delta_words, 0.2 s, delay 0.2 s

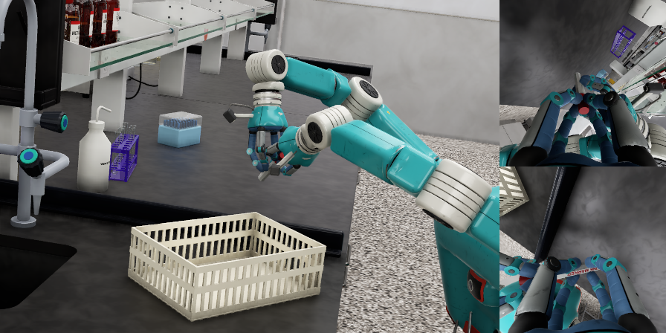R 86 418 1725, 12 95 -29, 42 22 88, 17, tips 0 -13 122, 14 0 123, 0 18 122, -16 0 122. L 106 385 1673, -34 50 79, -94 -10 -34, 6, tips 0 10 121, 10 0 120, 0 -10 120, -10 0 121. Camera 543, 3 24 97, 99 -11 0

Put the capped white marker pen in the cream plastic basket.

R right 6 up 9 near 12 tipnear 1 ccw 1 close 15t500528478i462500463m500461466r538500467 L right 3 down 7 away 5 tipaway 0 close 6t500474479i465501467m500536467r536500466
